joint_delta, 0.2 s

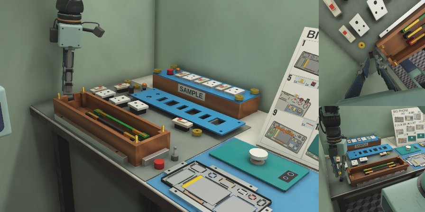R joints -53 42 -26 111 -143 -40 26, 391 256 861, -10 5 -99, -40 -91 0, 21. Torso joints 392. Base. Camera -69 -619 1200, 64 67 -38, 73 -68 2

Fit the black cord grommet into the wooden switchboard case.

R504515510503514522494500 B500500500
